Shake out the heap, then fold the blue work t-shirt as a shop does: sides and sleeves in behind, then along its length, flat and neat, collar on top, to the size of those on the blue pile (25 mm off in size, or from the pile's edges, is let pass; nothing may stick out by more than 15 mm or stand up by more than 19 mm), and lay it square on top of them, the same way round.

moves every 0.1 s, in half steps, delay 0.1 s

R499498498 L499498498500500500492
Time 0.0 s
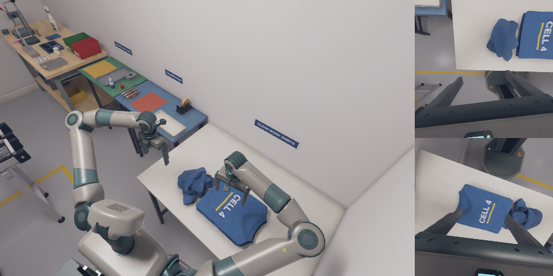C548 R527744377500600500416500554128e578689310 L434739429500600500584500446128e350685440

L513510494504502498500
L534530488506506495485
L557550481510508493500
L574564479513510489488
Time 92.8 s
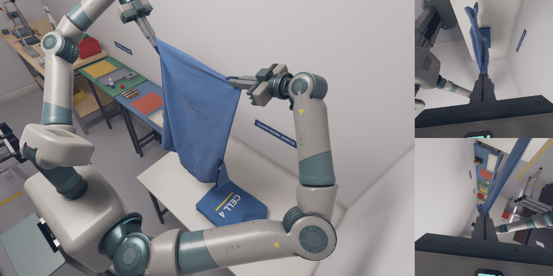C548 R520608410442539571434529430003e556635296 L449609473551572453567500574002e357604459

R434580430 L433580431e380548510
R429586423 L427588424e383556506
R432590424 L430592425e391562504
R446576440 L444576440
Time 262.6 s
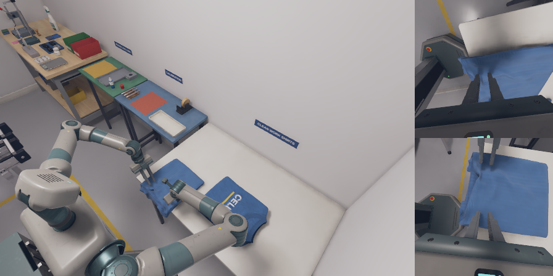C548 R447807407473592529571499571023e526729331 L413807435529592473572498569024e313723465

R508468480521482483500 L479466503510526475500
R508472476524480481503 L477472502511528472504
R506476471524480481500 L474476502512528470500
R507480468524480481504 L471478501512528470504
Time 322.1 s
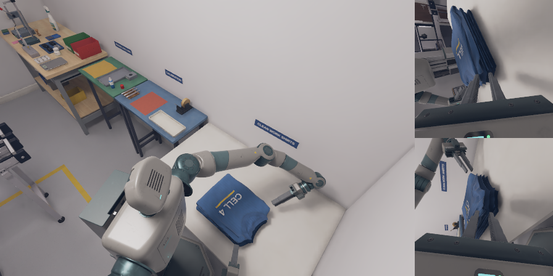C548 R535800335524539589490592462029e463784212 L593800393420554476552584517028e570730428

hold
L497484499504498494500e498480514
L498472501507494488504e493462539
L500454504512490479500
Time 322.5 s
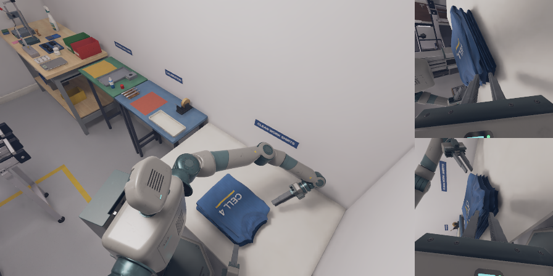C548 R535800335524539589490592462029e463784212 L594799393421556476553583518028e570729429

L497446508514486473506
L497442508516484470500
L497448508518484469500
L495458509518484469500
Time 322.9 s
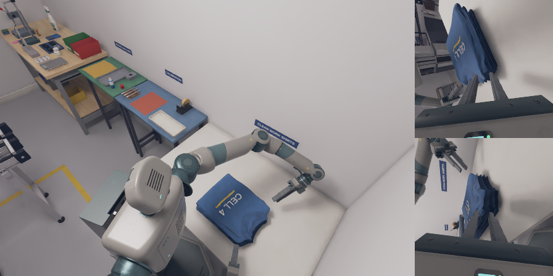C548 R535800336524539589490592462029e463784212 L594790395433570476563571530034e566719443

L495466512518484469505
L494472516517482467500
L493474517517482467500
L490476520517484467500
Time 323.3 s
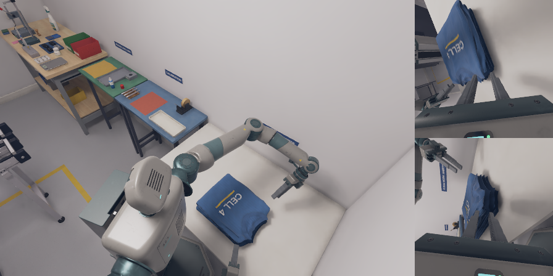C548 R535800336524539589490592462029e463784212 L593785397447582479571557542039e558711455

L486480522518484469505
L483480524518484469500
L481482525518484469500
L478484528517484467500
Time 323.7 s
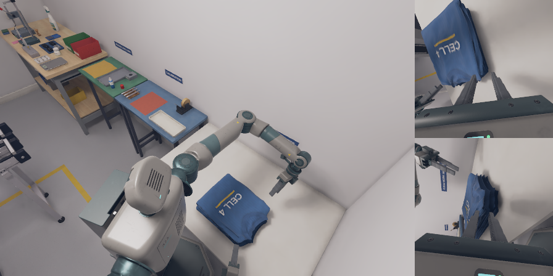C548 R535800336524539589490592462029e463784212 L591782401469594485576534556044e549706465

L477486531518484469505
L476488532518484469500
L475490530516486470500
L476494528514488473500
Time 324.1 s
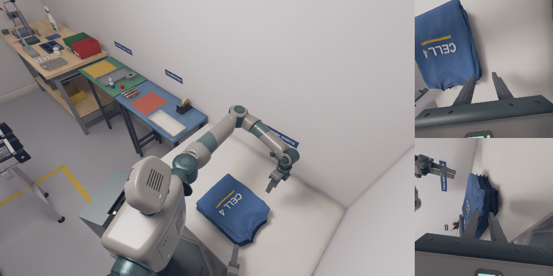C548 R535800336524539589490592462029e463784212 L588780407488599494574513566049e540704473

L480496523512490479500
L486496513
hold
hold
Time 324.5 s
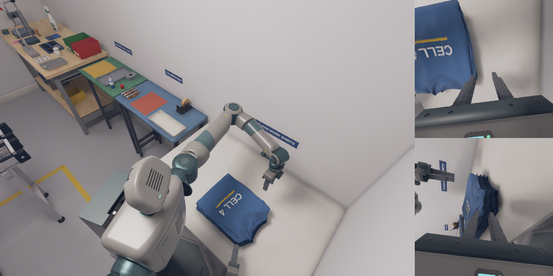C548 R535800336524539589490592462029e463784212 L585779410500600500571500570049e533703477

hold
hold
hold
B493500500
B481500500
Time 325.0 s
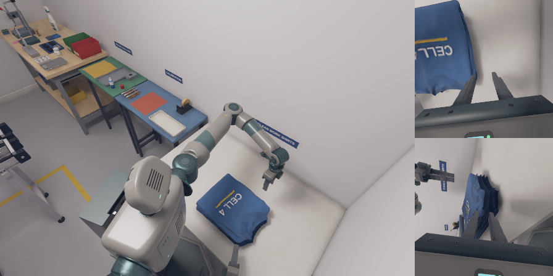C548 R535800336524539589490592462029e463784212 L585779410500600500571500570049e533703477

L492496502 B467499500
B455499501
B446499501
B441499500
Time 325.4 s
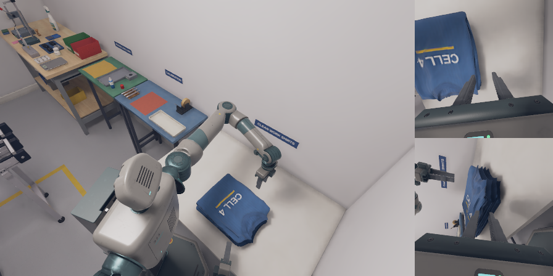C548 R523800340524539589490592462029e451784217 L573779415499600500571500570049e520703482

B438499500
B439499501
B443499501
R499498498 B449499501
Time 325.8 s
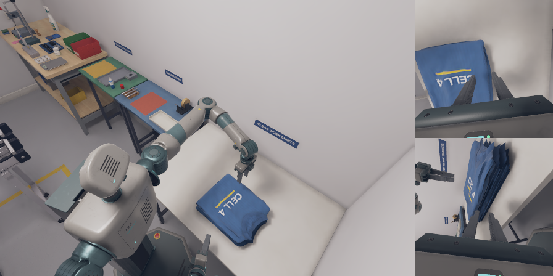C548 R498800349524539589490592462029e426784226 L547779424500600500571500570049e496703491

B458500501
B470500500
B483500500
R503500496500500500500
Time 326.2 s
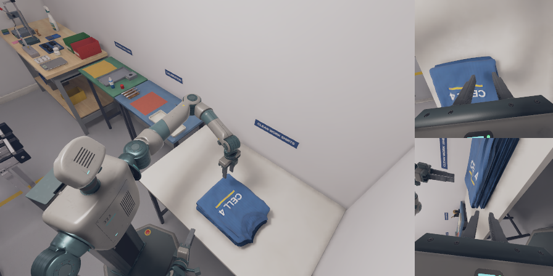C548 R480799356524539589491592462029e409784232 L529779431500600500571500570049e478703497

hold
hold
hold
hold
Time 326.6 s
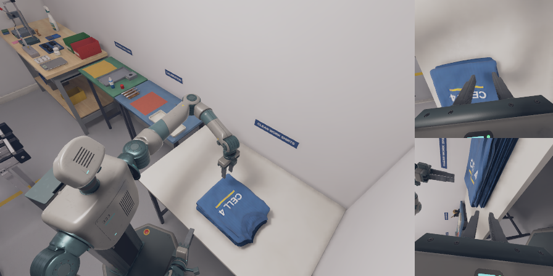C548 R480800355524539589490592462029e408784232 L529780431500600500571500570049e477703498

hold
hold
hold
L497518504
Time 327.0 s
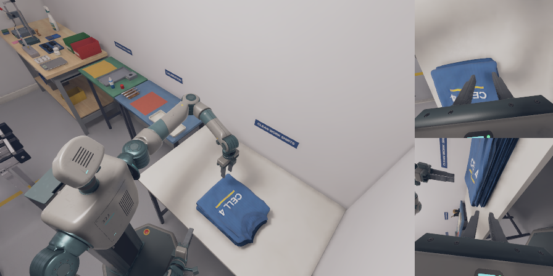C548 R479799356524539589490592462029e408784232 L528779431500600500571500570049e476703498

R497498499 L495536507
L493552512
L495558512
L495560512
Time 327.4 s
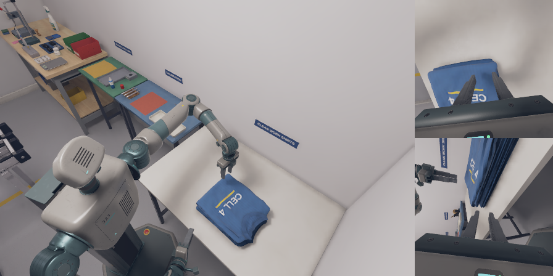C548 R479799356524539589490592462029e408784232 L528784432500600500571500570049e476704498

L495556509
L496542506
L495528504
L496520502
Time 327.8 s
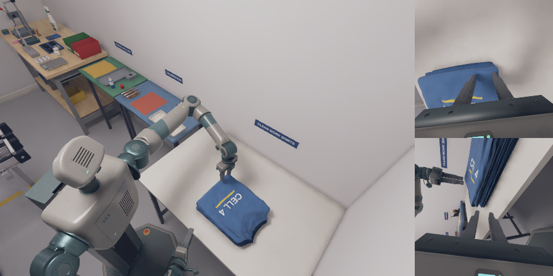C548 R479799356524539589490592462029e407784232 L528795434500600500571500570049e476706498

L497518499
L499518498
L499518498
L497520499
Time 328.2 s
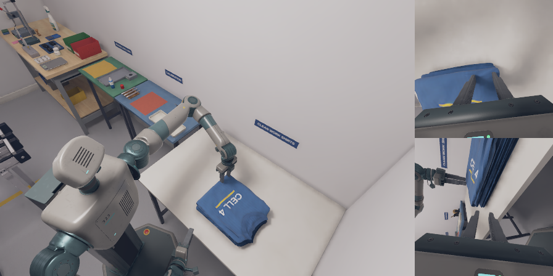C548 R479799356524539589490592462029e407784232 L527798434500600500571500570049e476707498

L497520499
L496518500
L497516499
hold
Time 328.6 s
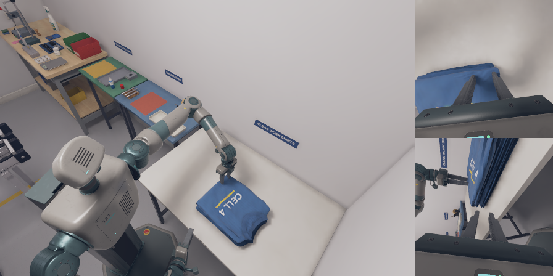C548 R479799356524539589490592462029e407784232 L527802434500600500571500570049e477708497

hold
hold
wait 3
L497488499
L497474499
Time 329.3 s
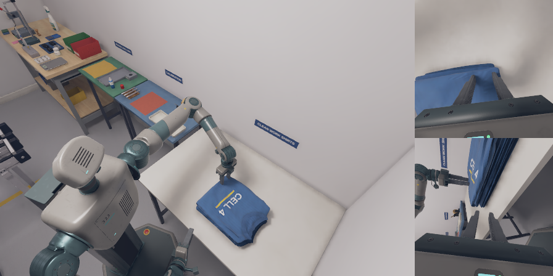C548 R479799356524539589490592462029e408784232 L528803434500600500571500570049e477708497

L496456497
L493444495
L484442486
L473450477
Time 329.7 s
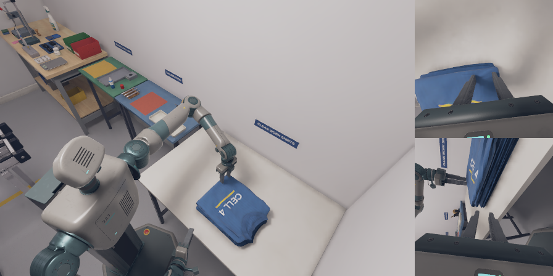C548 R479799356524539589490592462029e408784232 L527797434500600500571500570049e476707498

L465466466
L459482462
L454492456
L450496453
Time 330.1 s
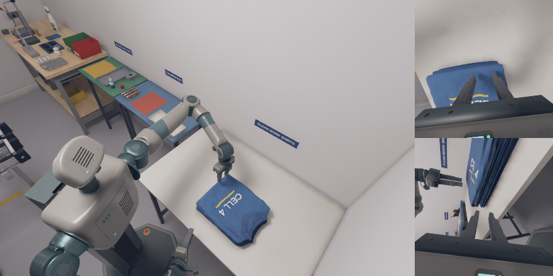C548 R479799356524539589490592462029e407784232 L523791430500600500571500570049e476706498

L449496449
L446496449e525500483
L446496449
L449496449
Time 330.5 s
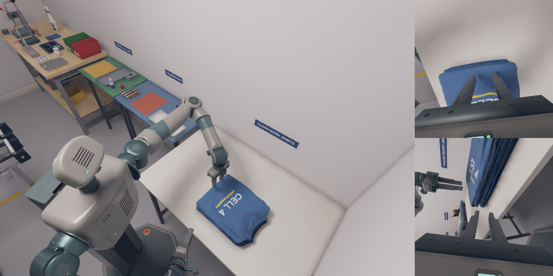C548 R479799356524539589490592462029e408784232 L514791421500600500571500571049e479707496

L450500453
L454504456
L461512466
L472516474
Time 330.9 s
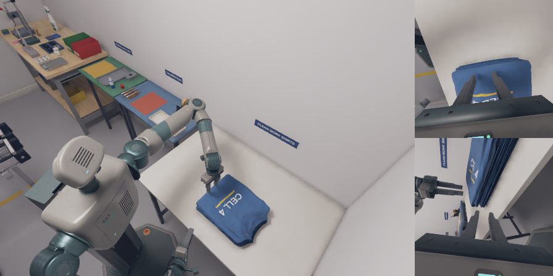C548 R479799356524539589490592462029e408784232 L506791413500600500571500571049e483708493

L481514485
hold
hold
hold
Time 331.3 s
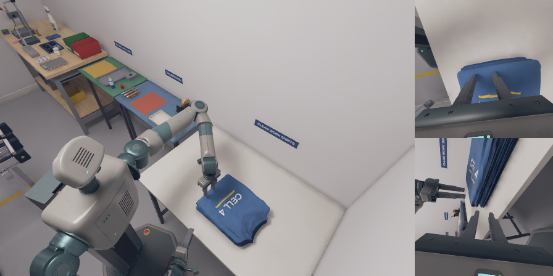C548 R479799356524539589490592462029e408784232 L503793409500600500571500570049e486709491

L496504497
L498512496
L497520495
L496522495
L496524495
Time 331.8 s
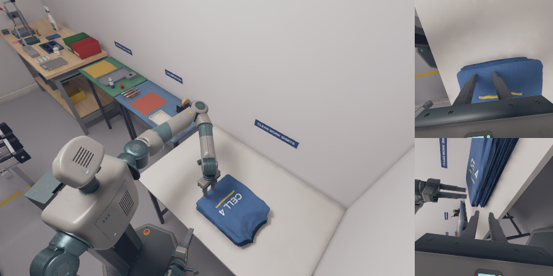C548 R479799356524539589490592462029e408784232 L503795409500600500571500570049e487710490

L496524497
L496524497
L496524495
L496522495
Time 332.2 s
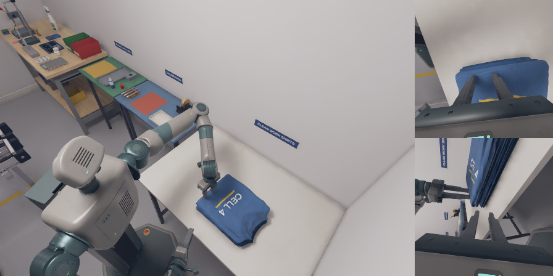C548 R479799356524539589490592462029e408784232 L502800409500600500571500571049e487712489

L497518495
L498512496
L497506499
hold
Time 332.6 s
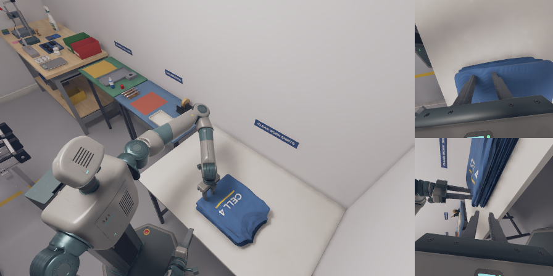C548 R479799356524539589490592462029e408784232 L502803408500600500571500570048e488713488

L497498499
L497488499
L497474499
L498462501
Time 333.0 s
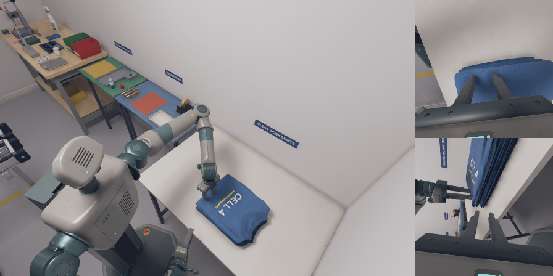C548 R479799356524539589490592462029e408784232 L502803408500600500571500570048e488713489

L498454501e499478503
L504454503
L509454505
L513458509
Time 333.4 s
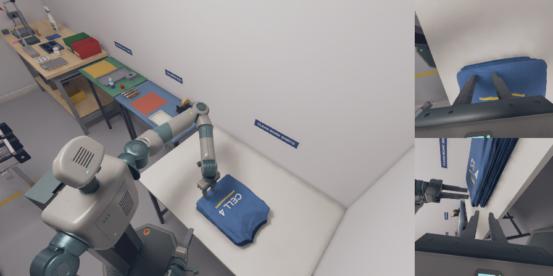C548 R479799356524539589490592462029e408784232 L502796408500600500571500570049e487710490

L516464510
L511476508
hold
hold
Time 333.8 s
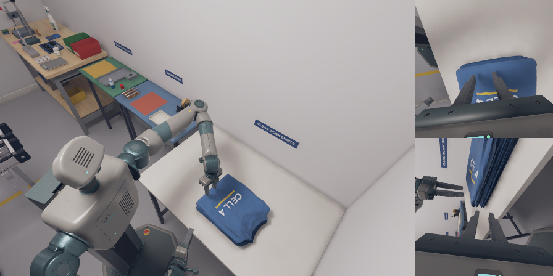C548 R479799356524539589490592462029e408784232 L505790410500600500571500570049e486708491

hold
L505494502497506499500
L512490507496512500503
L521486512493522499500
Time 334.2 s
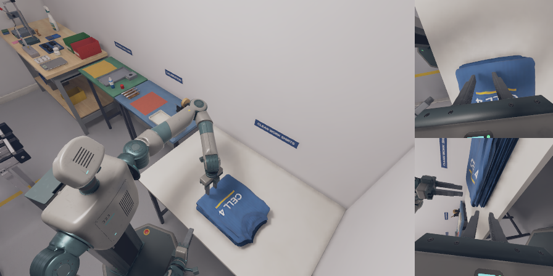C548 R479799356524539589490592462029e408784232 L506790410500600500572500570049e485708491

L529484515491528500500
L537482517488536499500
L543482519488538499500
L545484520487542500500
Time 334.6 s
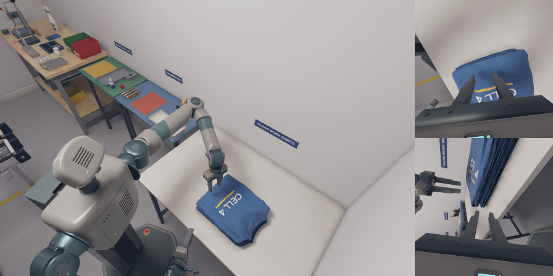C548 R479799356524539589490592462029e408784232 L511787413499600494583504555052e481706495

L545486520487542500500
L545488520487542500500
L545490520486542498500
L545490520488542497500
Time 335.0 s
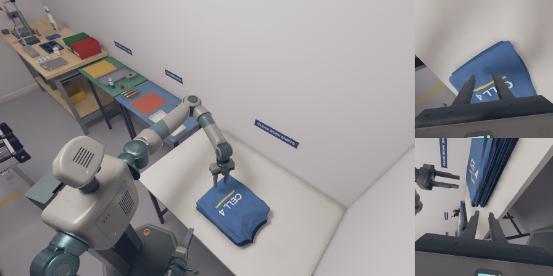C548 R479799356524539589490592462029e408784232 L520785417496599486594508533052e478705497

L545492520488544499503
L547494519487544500500
L547496519487542500500
L547496519487542500500
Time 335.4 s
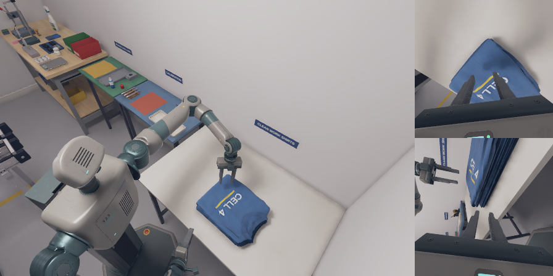C548 R479799356524539589490592462029e408784232 L528784421492598479599510507055e477705497

L547498519488542497500
L550500520488544497500
L553502521487542500500e533500477
L557506521487542500500
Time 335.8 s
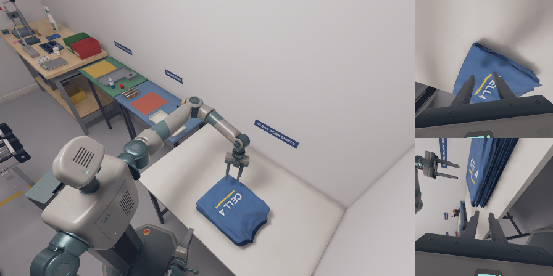C548 R479799356524539589490592462029e408784232 L537785424486596474598509481055e480706495

L559508520487542500500
L557512521488544497500
L554518520488544497500
L549522518488542499500
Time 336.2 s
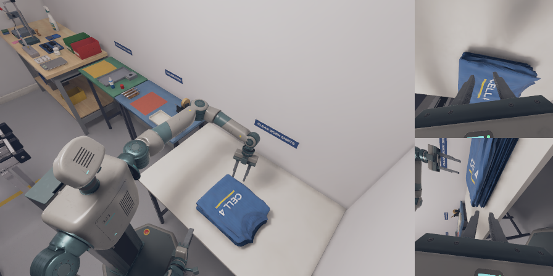C548 R479799356524539589490592462029e408784232 L547787428479593471590506456055e487707490

L547524515488542499500
L542530513488540499500
L536538509488536499500
L526562507493524499500
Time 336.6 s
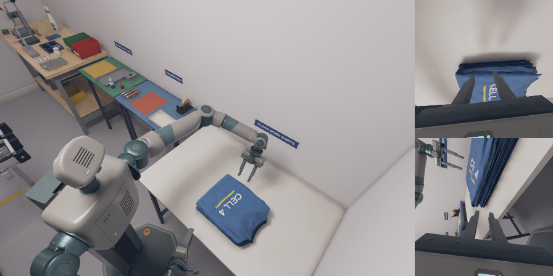C548 R479799356524539589490592462029e407784232 L556792431472591469576502435055e496710482

L517582503
L506584499
L497568495
L495540494
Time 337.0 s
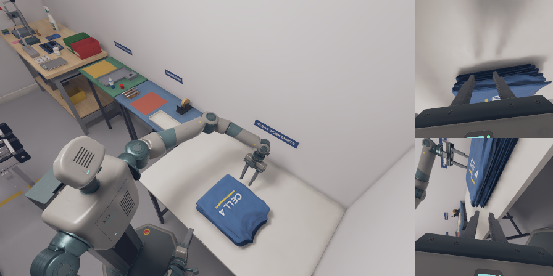C548 R479799356524539589490592462029e407784232 L559805432469590469571500429055e501717475

L492516493
L492500493
L489496492
L488496490
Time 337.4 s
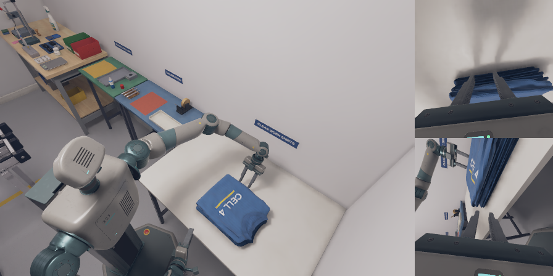C548 R479799356524539589490592462029e407784232 L558809431470590470571500429055e501719474

L490494489
L490494489
L490494489
L488494490
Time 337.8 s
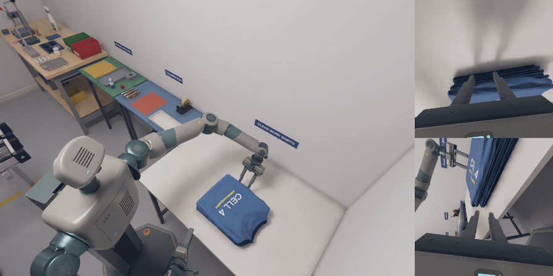C548 R479799356524539589490592462029e407784232 L557808429470590470571500429055e501719475

L488494490
L488492490
L488492490
L491492491
